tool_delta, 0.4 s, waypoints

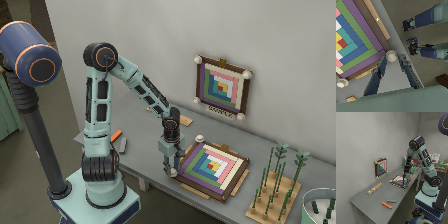R -15 1145 971, -1 100 -1, -74 -1 -67, 38. Base. Camera 1205, -2 65 76, 100 3 0

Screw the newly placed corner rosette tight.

R500500499500500389500 B500500500
